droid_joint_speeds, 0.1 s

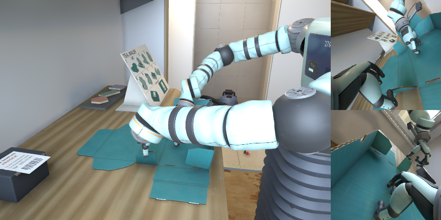R joints 69 39 -80 91 85 -43 10, 479 -11 0, 1 1 -100, 37 93 1, 25, tips 14 13 90, 13 66 91, 5 36 62. L joints 65 53 -69 75 137 -40 -49, 582 146 66, 13 -27 -95, -40 86 -30, 23, tips 13 -15 89, 13 -66 91, 5 -36 63. Torso joints 276. Base. Camera 445 765 416, 11 -93 -35, -99 -12 0

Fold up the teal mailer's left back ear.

[0.00, -0.01, 0.00, 0.00, -0.01, 0.00, 0.00, 0.67, 0.000, 0.000, 0.000, 0.000, 0.000, 0.000, 0.000, 0.000, 0.000, 0.14, -0.08, -0.15, 0.10, -0.18, 0.19, 0.22, 0.71, -0.005, 0.014, 0.002, 0.000, 0.000, 0.000, 0.000, 0.000, 0.000, 0.003, 0.000, 0.000, 0.00]
